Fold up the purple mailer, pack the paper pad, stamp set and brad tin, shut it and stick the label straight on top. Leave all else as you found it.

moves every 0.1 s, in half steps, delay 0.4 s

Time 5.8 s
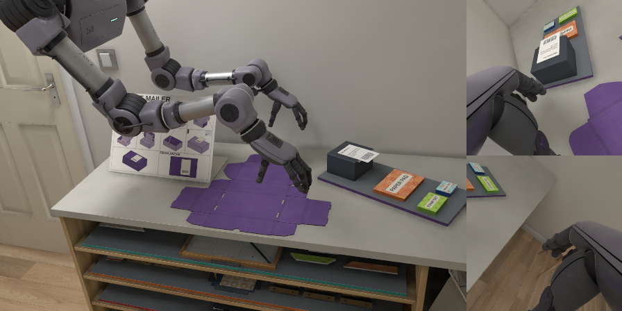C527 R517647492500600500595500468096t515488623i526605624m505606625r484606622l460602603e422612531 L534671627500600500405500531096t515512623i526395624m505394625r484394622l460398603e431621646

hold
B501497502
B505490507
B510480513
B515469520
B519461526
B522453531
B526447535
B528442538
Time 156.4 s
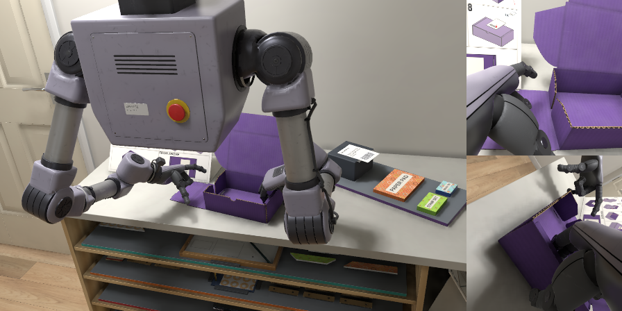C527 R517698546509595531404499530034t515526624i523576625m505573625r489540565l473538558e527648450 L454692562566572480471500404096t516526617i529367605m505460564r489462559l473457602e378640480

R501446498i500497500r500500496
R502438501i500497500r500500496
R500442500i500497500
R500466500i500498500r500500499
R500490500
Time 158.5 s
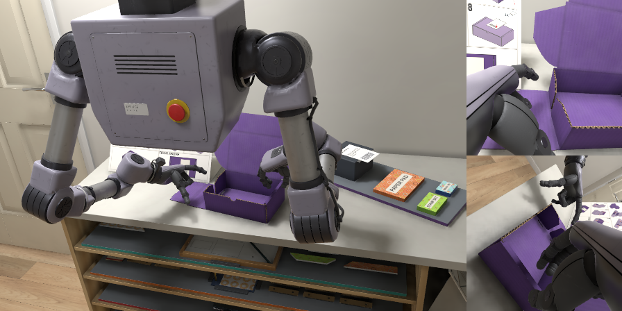C527 R517682546509595530404500530028t515525624i522569625m505569625r489540566l473538559e530648450 L454692562566572480471500404088t516521619i528376614m505459566r489462560l473459600e378640480

Ll500498497
Rt501500500i500501500
Rt520508499i501512501m500508503r500499502
Rt543528489i504541495m500524505r500500520l500499509
Rt548547473i507562480m500555497r498532550l498512534
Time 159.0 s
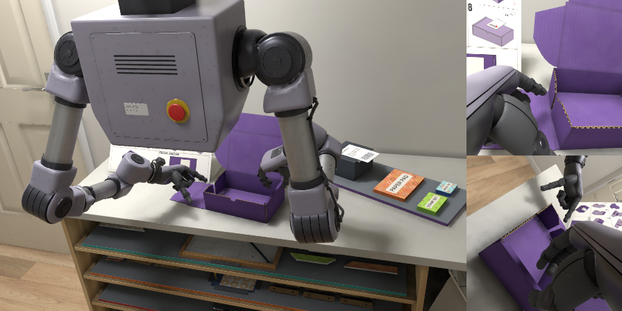C527 R517682546509595530404500530028t515525624i522569625m505569625r489540566l473538559e530648450 L454692562566572480471500404072t515513623i526396625m505456574r489460566l473464562e378640480

Rt527558460i506555473m500566481r493585541l490553542
Rt494553461i503526482m500548479r491599506l484579517
Rt484532476i501509492m500523485r493567480l487563493
Rt493509494i500504496m500510491r498516490
Rt497497504i499489511m500493505r500498502l498508493
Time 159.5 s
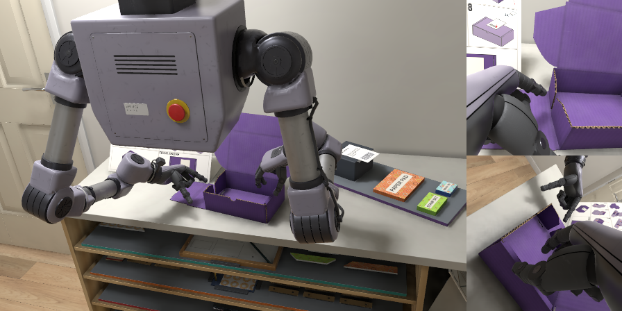C527 R517682546509595530404500530041t567561606i528623614m505612628r488555609l473542586e530648450 L454692562566572480471500404071t515512623i526396625m505456575r489460566l473463560e378640480

Rt497482511i495457527m500446518r503469516l502493505
Rt486470512i492425526m500406496r507423504l509457513
Rt475459505i493427511m500415460r507413470l515426491
Rt470462495m500455455r504443448l513437464
Rt478474495m500489475r501481460l506469462
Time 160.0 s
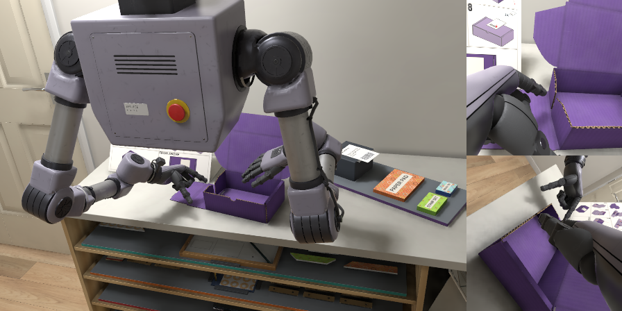C527 R517682546509595530404500530023t558599579i529633608m505641613r481634607l457617590e530648450 L454692562566572480471500404071t515512623i526396625m505456575r489460566l473463560e378640480

Rt490488495m500498493r500497484
Rt491495495i500499500m500500494r500500495l500499494
R493500503496502502500t497498497i500497499l500500495 L499500502503506499500t500498501i500503501
R471502513487510511500 L494500513512522503500t500494502i499506501
R449502523480516518500t499499499i500498499 L492502525522536506500t500491501i499509500
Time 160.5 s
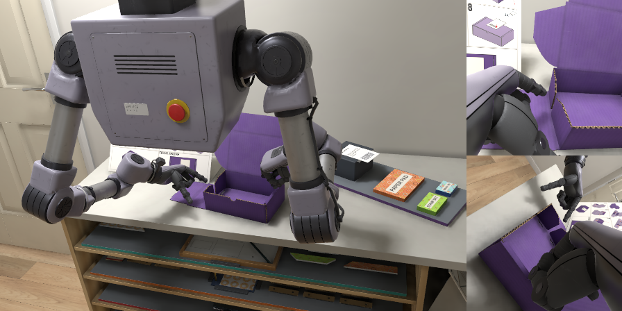C527 R517682546509595530404500530000t528547586i521551626m505543579r489540569l473537566e530648450 L454692562566572480471500404071t515512623i526396625m505456575r489460566l473463560e378640480

R437502530476518520500 L487502532528540508500t500490501i499510500
R439510526476520520500 L490502529528542508500t500490499i499509496
R449534523478518517500 L489504526526542507500t500490495i499509492
R457562516482514515500 L489504526526542507500t500490490i499509488
R478584510 L491502527528542508500t500490487i499509488
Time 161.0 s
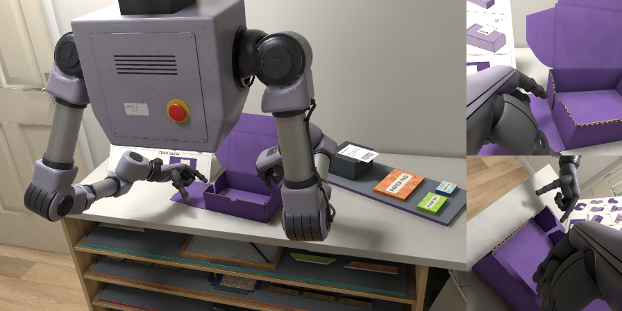C527 R509683548503598519407495537000t521544581i520547624m505544574r489540566l473537560e521650458 L452692565560576476454509412059t515504625i525406626m505456575r489460566l473463560e377642487

R495586501 L491502527527542509500t500491488i500504493
R501562498 L489502526525542508500t500496493i500503496
R500532500 L489502526526542507500t500501500i500500499
R500516500 L489504526528542508500t500500501i500501499
R501514498 L490504524527542509500t500498499i500501500
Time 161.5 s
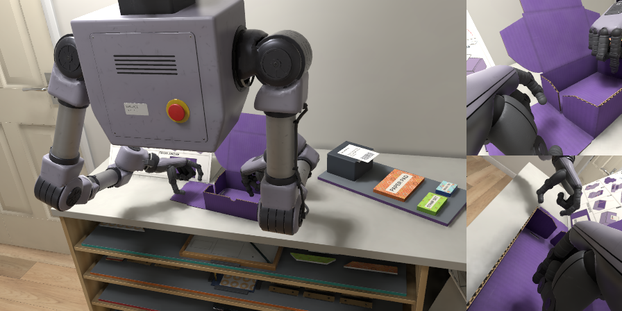C527 R498697552492600504413492549000t521544581i520547624m505544574r489540566l473537559e513650464 L449693572545586477424524440033t515487613i524422612m505456575r489460566l473463560e378643501

Ri500503501 L489504526525542508500
L489504526525542508500
R504510498498500499500 L490502524528542508500
Ri500505502 L488502523528542508500
L487504525527542509500
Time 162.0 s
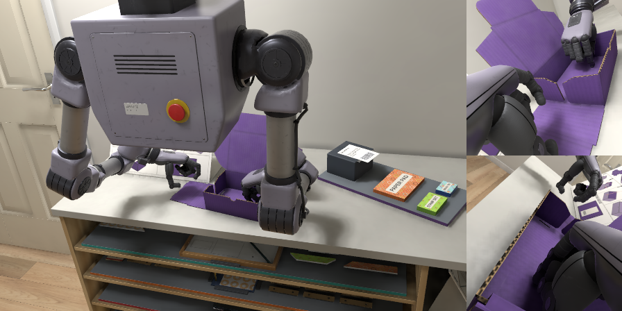C527 R498704552492600505413491549000t521544581i520546624m505544574r489540566l473537559e513650464 L445694579530594485406527480029t515484609i524424609m505456575r489460566l473463560e381643514

L491504523522536506500
Ri500503501 L495502511511522505500
hold
Ri500504501
Ri500505502
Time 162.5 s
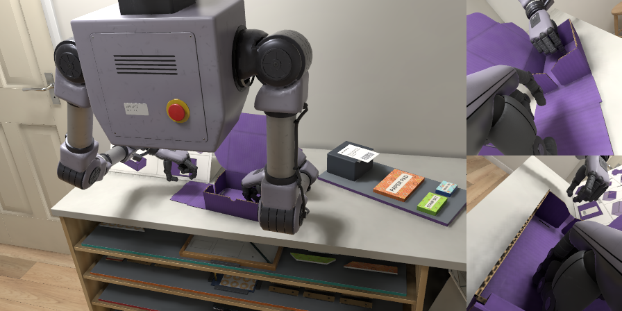C527 R498704552492600504413491549000t521544581i520546624m505544574r489540566l473537559e513650464 L442696586520598499405520524028t515483608i524424610m505456575r489460566l473463560e384642524

Ri500506502
L500500500
Ri500504501 L502500501
Ri500499500 L503498502
Ri500504501
Ri500498499
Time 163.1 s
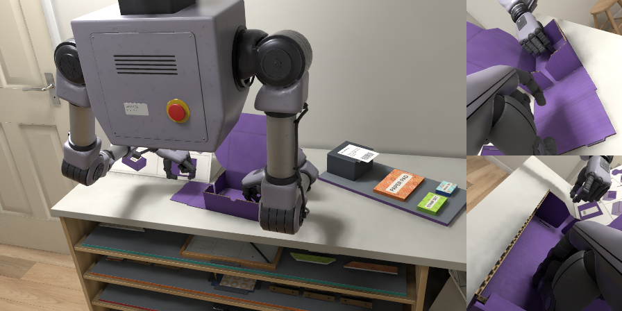C527 R498704552492600504413491549000t521544581i520547624m505544574r489540566l473537559e513650464 L441696587519598501406518530028t515483608i524424610m505456575r489460566l473463560e385642525

Ri500501500
Ri500501501
Ri500495498 L497508501
Ri500498500 L495520501503500499500
Ri500496498 L491528504
Ri500495498 L492530502
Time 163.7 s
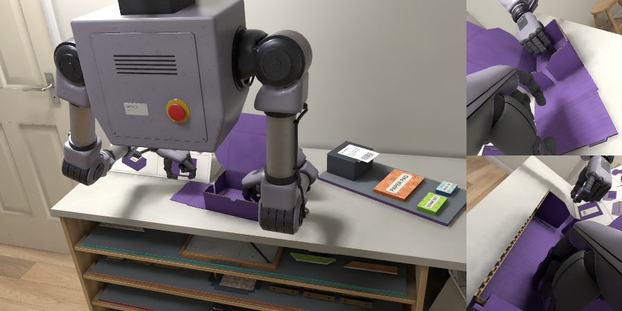C527 R498704553492600504413491549000t521544581i520546623m505544574r489540566l473537559e513650464 L441696587519598501406518530028t515483608i524424610m505456575r489460566l473463560e385642525

Ri499493497 L495530501
L500530500
Ri500495498 L504530498
Ri500496498 L508526495
L509518494
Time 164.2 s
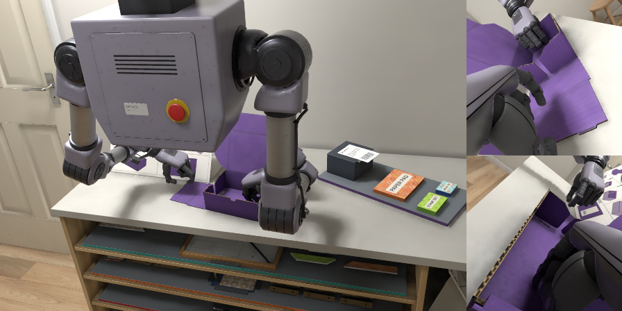C527 R498704553492600504413491549000t521544581i520541622m505544574r489540566l473537559e513650464 L439702588519598502406518530028t515483608i524424610m505456575r489460566l473463560e386643526

Ri500496497 L509508494
Ri500496498 L511504493t500500501
Ri500499500 L514504492
L512502491
L511502490
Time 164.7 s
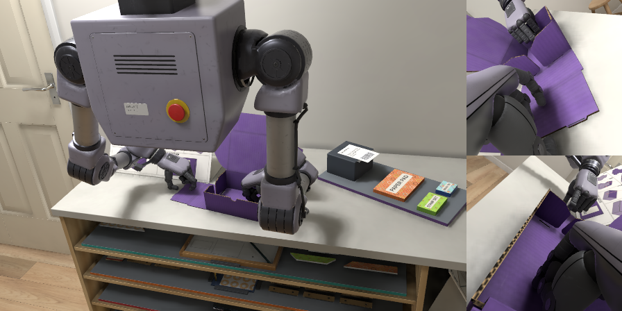C527 R498704553492600504413491549000t521544581i520538620m505544574r489540566l473537559e513650464 L441707588519598502406517530028t515483608i524424610m505456575r489460566l473463560e389643526

Ri500503501 L510496492
Ri500504501 L509490494
Ri500506502 L509478494498500496500t501497500
Ri500505502 L508468495
Ri501506502 L512450491499500495500t502495499
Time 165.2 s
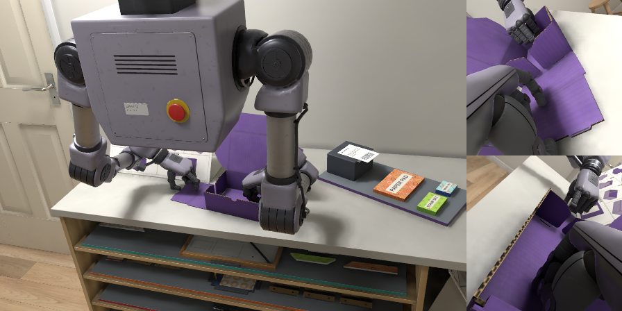C527 R498704552492600504413491549000t521543581i520538621m505544574r489540566l473537559e513650464 L443707587519598502406517530029t515484609i524424610m505456575r489460566l473463560e390644525

Ri501507502 L520434486498500492500t502494499
Ri501507502 L530426481496500491500t502494498
Ri501508503 L542422474495500490500t502493498
Ri501509503 L552426468495500490500t502493498
L559432465495500490500t499500500
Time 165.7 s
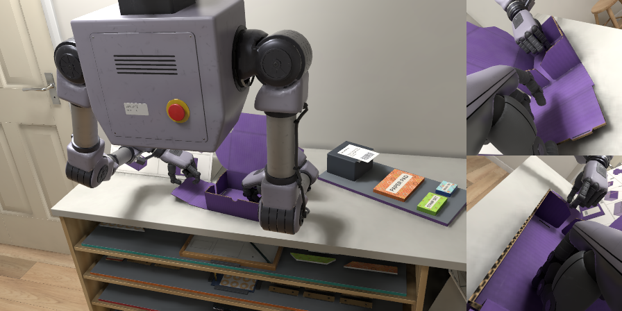C527 R498704552492600504413491549000t521542581i520541622m505544574r489540566l473537559e513650464 L446696585522598502407521530031t515486610i524424610m505456575r489460566l473463560e387644523

Ri501509503 L563446466496500491500t499503500
L567460463496500491500
Ri501510503 L529470483497502493500t500502500
Ri501511504 L466482514497506501500
Ri501511503 L419496540500508504500
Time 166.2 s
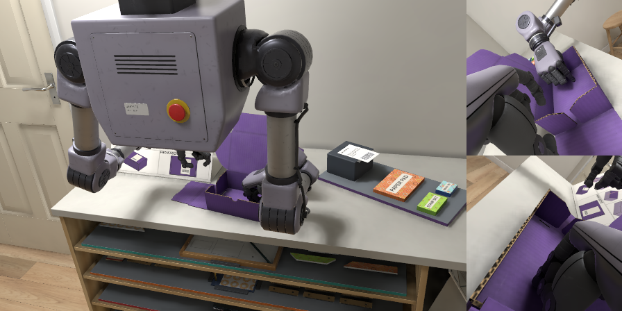C527 R499704552492600504413491549000t521543581i520542622m505544574r489540566l473537559e513650464 L460678577530595498409529529026t516481608i524424610m505456575r489460566l473463560e392646518

Ri501508503 L410508544499508506500
Ri501510503 L413522539498508508500
L416534533499506509500
Ri501510503 L419544530499504509500
L421548529499504509500
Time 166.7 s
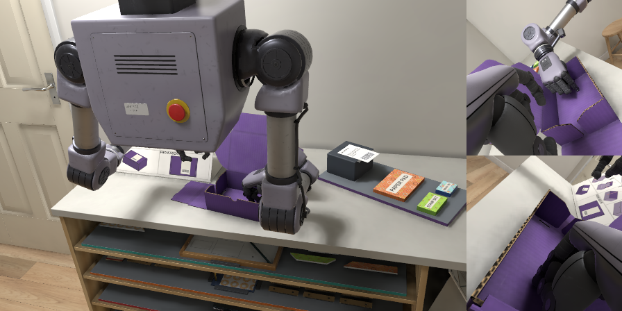C527 R499704553492600504413491549000t521543581i520544623m505544574r489540566l473537559e513650464 L452675581530595495410530533028t516483608i524424610m505456575r489460566l473463560e386643523

L419550530499504509500
L420550528501504510500
Ri501511503 L441536520500502507500
L474516508
L495504501501500503500
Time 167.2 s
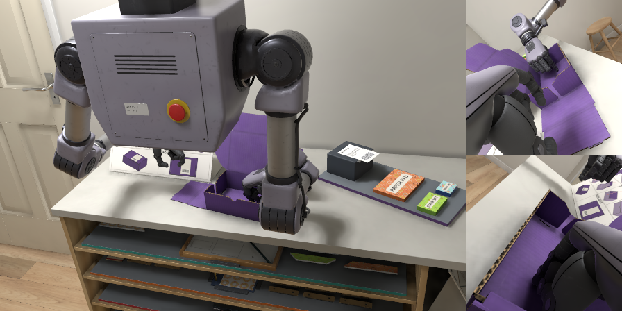C527 R499704552492600504413491549000t521543581i520544623m505544574r489540566l473537559e513650464 L430686589523597493410524537028t516483608i524424610m505456575r489460566l473463560e378638531

Ri501512504
hold
R497510498i501513504 L520510494502498501500
R497514498i501513504 L555528487506492501500
R498518496 L579542482511488502500
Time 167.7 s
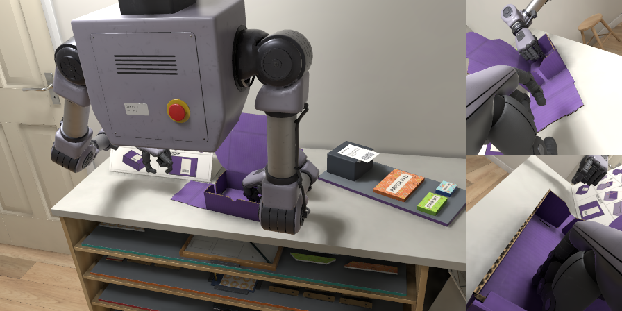C527 R499704552492600504413491549000t521544581i520545624m505544574r489540566l473537559e514650464 L423691591520598493410521538028t516483608i524424610m505456575r489460566l473463560e377636533

R499520497i501515505 L582546480512486500500
R498522496i501516505 L560534485509488501500
L529516492
hold
Ri501515505
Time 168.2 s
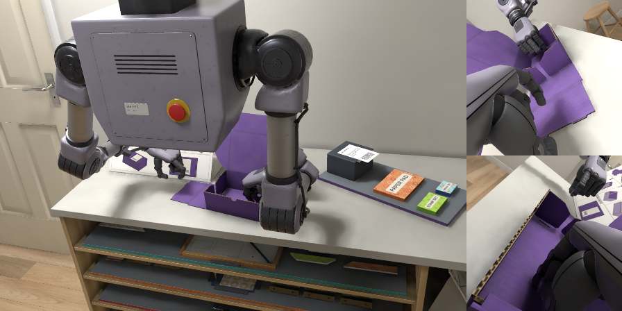C527 R498704553492600504413491549000t521544581i520544623m505544574r489540566l473537559e513650464 L437698589519598500407518532028t516483608i524424610m505456575r489460566l473463560e384641527

hold
hold
Ri502518505
Ri502519505 L496498500
Ri502521505
